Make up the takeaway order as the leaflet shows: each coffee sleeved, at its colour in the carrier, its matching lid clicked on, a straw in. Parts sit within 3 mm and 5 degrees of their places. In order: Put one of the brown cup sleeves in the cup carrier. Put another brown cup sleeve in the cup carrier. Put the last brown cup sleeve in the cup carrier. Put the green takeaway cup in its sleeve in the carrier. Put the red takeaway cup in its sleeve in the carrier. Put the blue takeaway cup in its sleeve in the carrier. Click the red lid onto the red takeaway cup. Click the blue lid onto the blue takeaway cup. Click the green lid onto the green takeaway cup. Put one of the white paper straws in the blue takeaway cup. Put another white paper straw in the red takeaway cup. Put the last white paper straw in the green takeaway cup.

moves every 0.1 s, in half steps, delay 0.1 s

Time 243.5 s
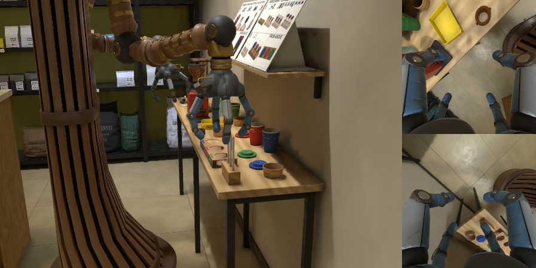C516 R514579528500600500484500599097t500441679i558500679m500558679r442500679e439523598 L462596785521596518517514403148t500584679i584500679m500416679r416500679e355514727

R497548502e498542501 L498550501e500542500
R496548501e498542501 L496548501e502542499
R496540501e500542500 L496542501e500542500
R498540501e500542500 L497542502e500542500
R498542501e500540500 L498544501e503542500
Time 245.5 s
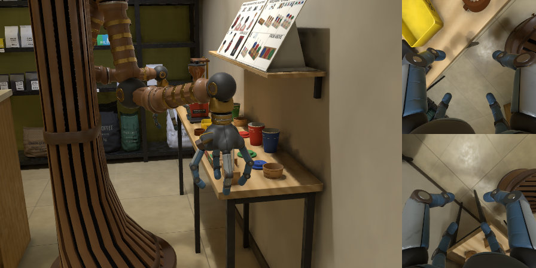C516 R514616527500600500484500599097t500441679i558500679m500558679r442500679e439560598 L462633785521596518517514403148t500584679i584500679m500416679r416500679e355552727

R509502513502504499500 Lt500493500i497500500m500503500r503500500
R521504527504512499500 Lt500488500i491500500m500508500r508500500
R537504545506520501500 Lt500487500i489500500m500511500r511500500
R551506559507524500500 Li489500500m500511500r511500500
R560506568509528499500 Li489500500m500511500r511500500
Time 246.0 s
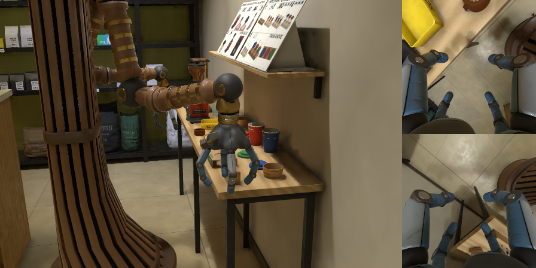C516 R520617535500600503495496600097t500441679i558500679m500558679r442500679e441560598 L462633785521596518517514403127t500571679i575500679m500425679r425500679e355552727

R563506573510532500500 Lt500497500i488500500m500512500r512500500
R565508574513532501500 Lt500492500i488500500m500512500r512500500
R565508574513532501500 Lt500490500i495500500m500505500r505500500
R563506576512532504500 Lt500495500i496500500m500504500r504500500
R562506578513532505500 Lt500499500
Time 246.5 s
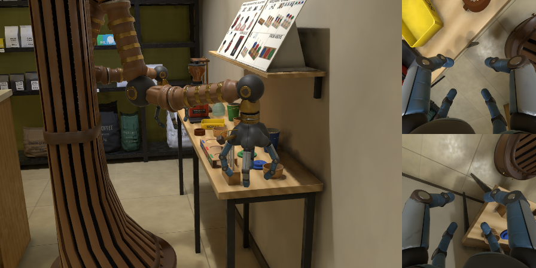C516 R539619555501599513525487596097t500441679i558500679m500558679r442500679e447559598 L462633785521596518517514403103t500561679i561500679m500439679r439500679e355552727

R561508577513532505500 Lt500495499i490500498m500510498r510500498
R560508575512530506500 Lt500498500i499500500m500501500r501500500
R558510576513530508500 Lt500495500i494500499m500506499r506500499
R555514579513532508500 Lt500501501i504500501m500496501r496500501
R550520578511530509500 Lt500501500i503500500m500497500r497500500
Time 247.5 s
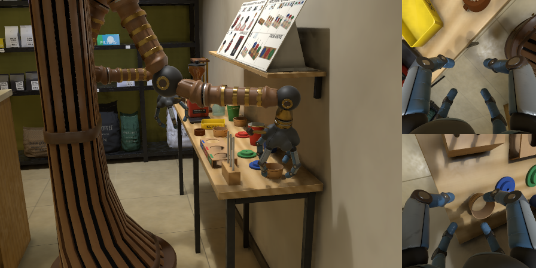C516 R568630597494594532576483563097t500441679i558500679m500558679r442500679e470551599 L462633785521596518517514403098t500559679i559500679m500441679r441500679e355552727

R503508518503506500500
R499500506502502499500
hold
hold
hold
hold
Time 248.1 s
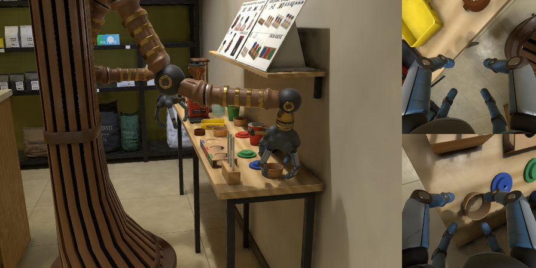C516 R569632600494594534578483560097t500441679i558500679m500558679r442500679e472550601 L462633785521596518517514403098t500559679i559500679m500441679r441500679e355552727

R499498498 L500500500
R500498497
hold
hold
hold
R496500515494500499500
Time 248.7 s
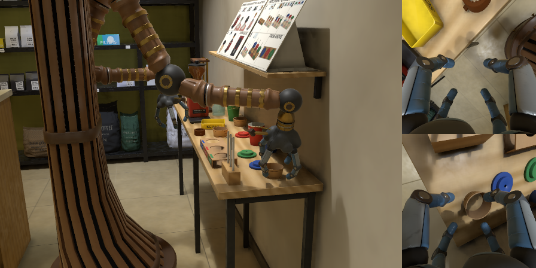C516 R569632600494594534578483561097t500441679i558500679m500558679r442500679e473550600 L463634785521596518517514403098t500559679i559500679m500441679r441500679e355552727

R493500532489500498500
R492504540480500497500 L498500501
R490508539475500496500
R493512529472500495500
R494514519472500495500t500502500i497500500m500497500r503500500
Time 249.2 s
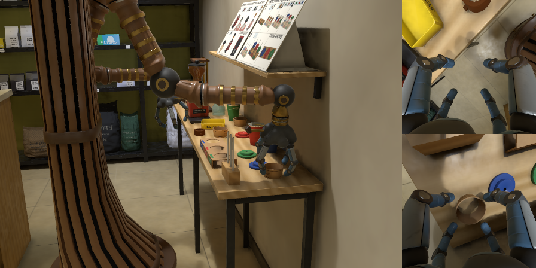C516 R568634607497598518577491563097t500441679i558500679m500558679r442500679e468553605 L463634785521596518517514403098t500559679i559500679m500441679r441500679e355552727

R497512510478500496500t500508500i492500500m500492500r508500500
R497508507483500497500t500512500i488500500m500488500r512500500
R498504504488500496500t500511500i489500500m500489500r511500500
R497504502492500499500t500507498i489500497m500489497r511500497
Rt500501500i499500500m500499500r501500500
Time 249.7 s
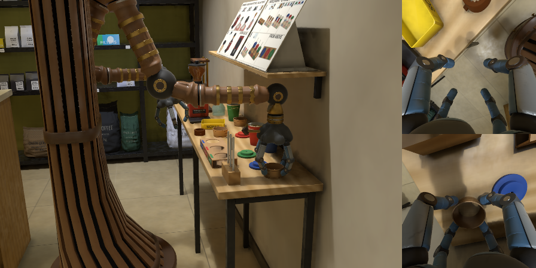C516 R567636609500600501577500563074t500454679i547500679m500547679r453500679e464555609 L463634785521596518517514403098t500559679i559500679m500441679r441500679e355552727

R498500501499500498500t500504499i494500499m500494499r506500499
Rt500513496i482500494m500482494r518500494
Rt500523491i468500486m500468486r532500486
Rt500523490i468500485m500467485r533500485
Rt500519493i473500489m500473489r528501489
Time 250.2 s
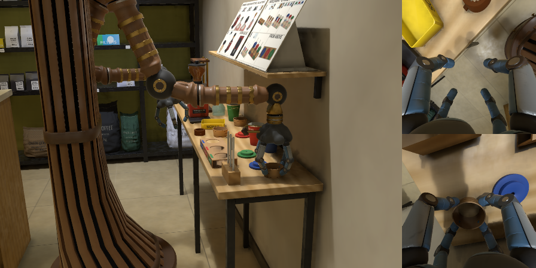C516 R567637609500600500578500563067t500456678i543500678m500543677r456500678e464555610 L463634785521596518517514403098t500559679i559500679m500441679r441500679e355552727

R497496500t500515495i478500492m500478492r523501492
R499490498500500497500t500513495i480500492m500480492r521501492
R500486500501502494500t500512496i482500494m500482494r519500493
R500488503501506487500t500511496i484500494m500484494r517500494
R500492503502508482500t500510497i485500495m500485495r515500495
R500490507502512474500t500509497i486500496m500486496r514501495
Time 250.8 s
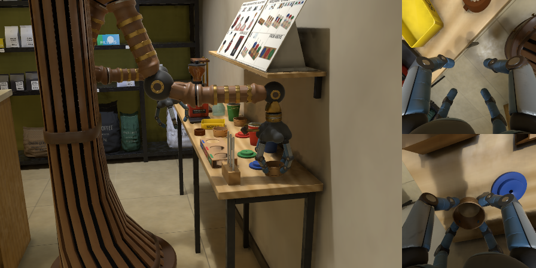C516 R568635609505600500579496562067t500457678i543500678m500543678r457500678e460556610 L463634785521596518517514403098t500559679i559500679m500441679r441500679e355552727

R500488510504514471500i487500496m500487496
R494486516504512471500t500508497i488500496m500488496r513501496
R489482522504512471500r512500496
R481476533503510473500t500507498i489500497m500489497r511500497
R472468544503508480500
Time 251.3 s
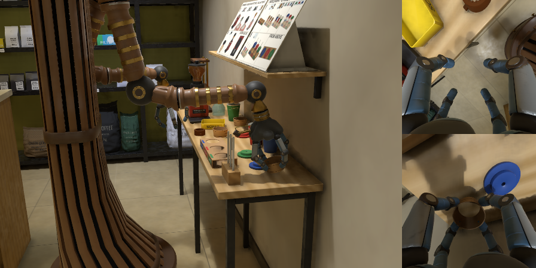C516 R568631613530595501581474552068t500456678i544500678m500544678r456500678e443561613 L463634785521596518517514403098t500559679i559500679m500441679r441500679e355552727

R459464556500506490500
R446462565i490500497m500490497r510500497
R436464569497498507500t500506498i491500497
R428470565496494515500m499491497r509500497
R419480559495490521500i492500497m499492497r508500497
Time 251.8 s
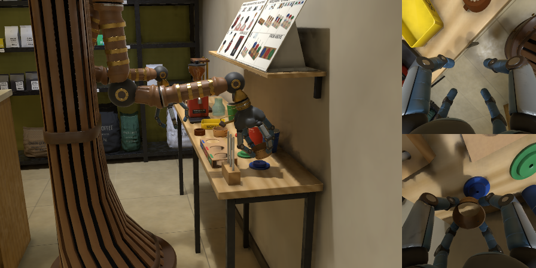C516 R556622628537593500581468549068t500456678i544500678m500544678r456500678e427563617 L463634785521596518517514403098t500559679i559500679m500441679r441500679e355552727

R413490554497488527500t500505498
R410498546497486531500
R412502538497486531500t500507498i491499497m500490497r511501497
R420508529499488530500t500509497i487499496m500487496r514501495
R433510523500488527500t500511496i485499495m500485495r516501494
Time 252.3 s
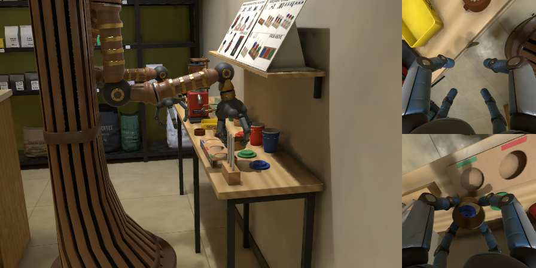C516 R533619642515599500580488558069t500456678i544500678m500544678r456499678e422563618 L463634785521596518517514403098t500559679i559500679m500441679r441500679e355552727

R451514517499490520500
R468514510500494514500i486500495r515501495
Rt500510497
R494502499
hold
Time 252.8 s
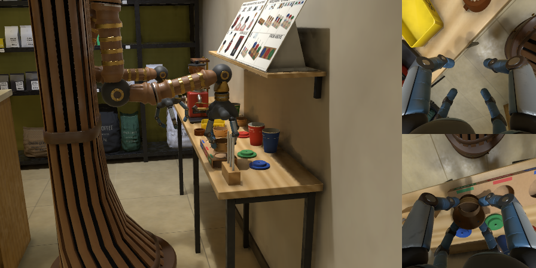C516 R521622647500600500577500564068t500456678i544500678m500544678r456500678e421563618 L463634785521596518517514403098t500559679i559500679m500441679r441500679e355552727

hold
Rt500509497i487499496m500486496r514500496
hold
R499504498t500508497i488499496m500488496r512500496
R497514500
R498520501t500507498i489500497m499489497
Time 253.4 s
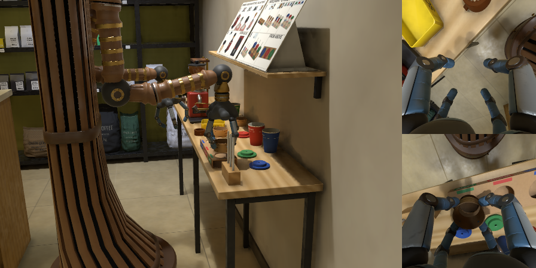C516 R521623646500600500577500564068t500456678i544500678m500544678r456500678e421563618 L463634785521596518517514403098t500559679i559500679m500441679r441500679e355552727

R498518501
R499514498
R498512497r511500497
R499508498
Rt500507498i491500497m500490497r510500497
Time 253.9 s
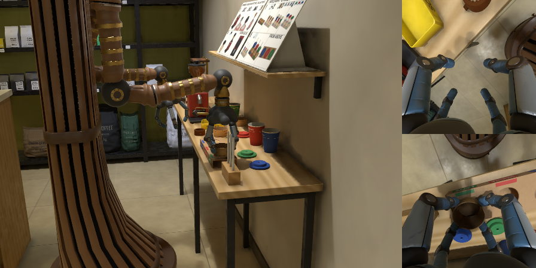C516 R521628647500600500577500564068t500456678i544500678m500544678r456500678e421563618 L463634785521596518517514403098t500559679i559500679m500441679r441500679e355552727

Rt500506498m500491497r509501497
Rm500492497
Ri492500497r508501497
Rt500503499i496500499m500496499r504500499 L499494498502500499500
Rt500500501i500500501m500500501r501500500 L499486498504500495500
Rt500499500i501500500m500501500r499500500 L496474498509500489500
Rt500499500i501500500m500501500r499500500 L496462498513500484500
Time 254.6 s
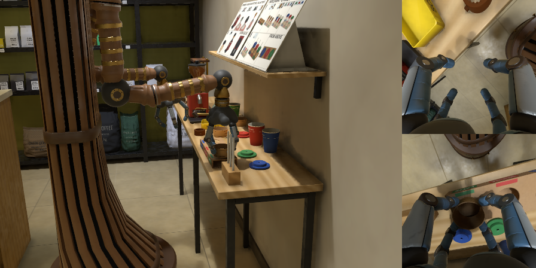C516 R521628647500600500577500563070t500455679i545500678m500545678r455499678e421563618 L463632785522596519517515403098t500559679i559500679m500441679r441500679e354551727

Rt500498500i502500500m500502500r498500500 L496454498516500481500
R497496500t500497500i503500500m500503500r497500500 L496452498518500480500
R497488500t500492500i508500500m500508500r492500500 L498458497516500481500
R499474498 L498470497511500485500
R500460507499502498500t500497500i504500500m500504500r496501500 L498482497506500491500
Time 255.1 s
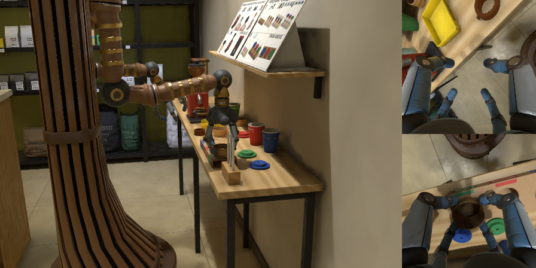C516 R521627647500600500577500564079t500450679i549500679m500549679r451499678e421563618 L463621785537587532521526406098t500559679i559500679m500441679r441500679e342544721

R499450523499504496500t500494500i507500500m500507500r493501500
R498448546500506493500t500495500
R496452571500508490500
R497460590500508490500 L498498501
R497472597501508492500
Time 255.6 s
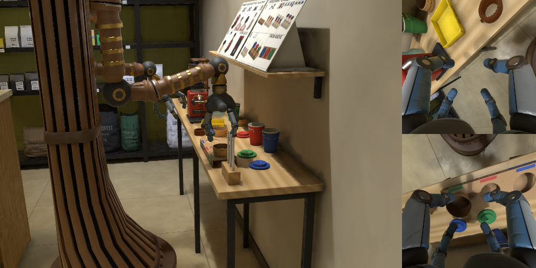C516 R521615656505600500580496560097t500442679i558500679m500558679r442500679e422563619 L463619785540585534522527406098t500559679i559500679m500441679r441500679e340543719

R499484599503508493500
R500496600505508494500
R502500601505506494500
R500504600507506495500
R500508600507506495500
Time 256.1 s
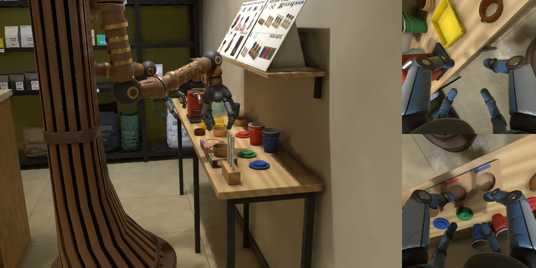C516 R521611684512599500584490553098t500441679i559500679m500559679r441500679e432562622 L463618785540585534522527406098t500559679i559500679m500441679r441500679e340543719

R500512600505504497500
R500514598505504497500
R503516598505506497500e560484526
R501520599505506497500
R505524597505504497500
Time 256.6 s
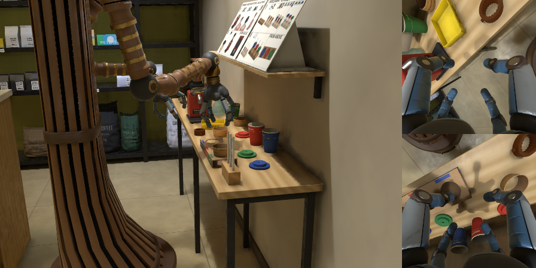C516 R522615712516599502587485548098t500441679i559500679m500559679r441500679e448559629 L463618785540585534522527406098t500559679i559500679m500441679r441500679e340543719

R503530595505504497500
R502532594505504497500
R503534591505504497500
R504534585505504497500
R504532568503504498500
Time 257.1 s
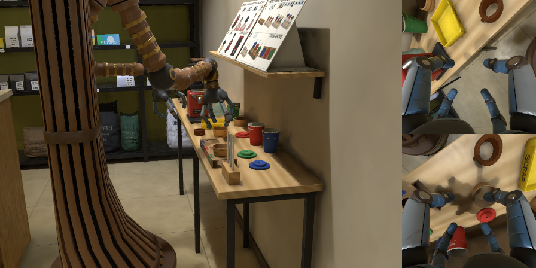C516 R524623739519598502588482543098t500441679i559500679m500559679r441500679e463551644 L463619785540585534522527406098t500559679i559500679m500441679r441500679e340543719

R502526545
R499516523
R499506506
hold
R500498497502500499500
